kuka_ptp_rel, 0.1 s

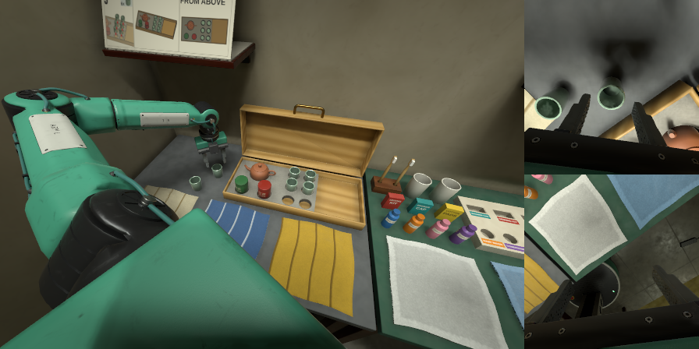R joints 107 60 -93 113 -77 98 -126, 512 -300 306, 0 0 -100, 0 -100 0, 110. L joints 39 93 -57 102 -91 72 -104, 425 605 79, -1 -1 -100, 91 -41 -1, 59. Torso joints 635. Base. Head 43 46. Camera 111 55 629, 51 47 -72, 68 -73 0

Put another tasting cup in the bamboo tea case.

L: PTP_REL {A1 -0.39, A2 -0.32, A3 -0.31, A4 -0.29, A5 -0.24, A6 -0.62, A7 -0.01}
L: GRIP(55.7)
